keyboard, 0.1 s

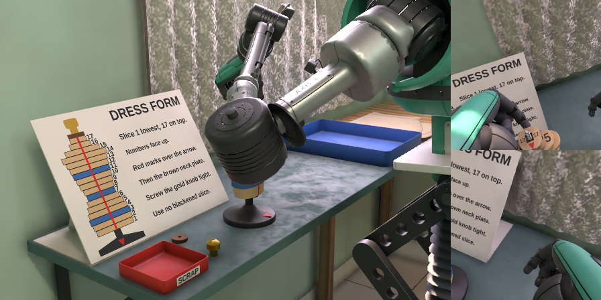R 128 355 1335, -24 92 -31, -79 0 61, 30, tips 15 16 124, 15 78 126, 6 43 74, -10 40 66, -21 39 60. L 42 229 1187, 23 92 32, 81 1 -59, 17, tips 15 -23 124, 15 -67 125, 7 -44 66, -10 -42 59, -21 -41 53. Camera 496, -1 27 96, 100 2 0

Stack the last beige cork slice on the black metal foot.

R> x1 L> x15
